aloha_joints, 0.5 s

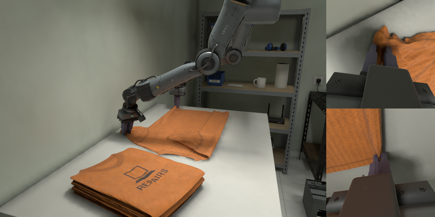R joints 7 15 -8 72 -44 -68 -41, 442 -270 34, 5 0 -100, 100 0 5, 3. L joints 17 -1 13 53 -17 -54 -33, 550 238 18, 28 -20 -94, -57 -82 0, 19. Torso joints 640. Base. Camera -10 1310 459, 31 -91 -26, -94 -33 1
[0.295, -0.020, 0.227, 0.924, -0.298, -0.947, -0.568, 0.20, 0.124, 0.257, -0.133, 1.249, -0.772, -1.182, -0.716, 0.04, 0.640, 0.000, 0.000, 0.000]

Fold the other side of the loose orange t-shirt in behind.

[0.267, -0.031, 0.210, 0.951, -0.284, -0.944, -0.561, 0.05, 0.122, 0.257, -0.130, 1.251, -0.775, -1.184, -0.715, 0.02, 0.640, 0.000, 0.000, 0.000]
